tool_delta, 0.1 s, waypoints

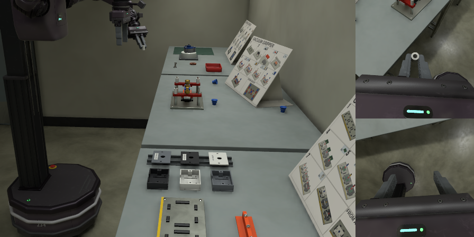R -222 234 1489, 0 100 0, -13 0 -99, 79. L -187 343 1998, 38 71 -60, -85 0 -53, 14. Base. Camera 1390, 1 36 93, 100 -2 0

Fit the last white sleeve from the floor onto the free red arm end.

R501501501500499499500 L500500501500500500495 B598456500
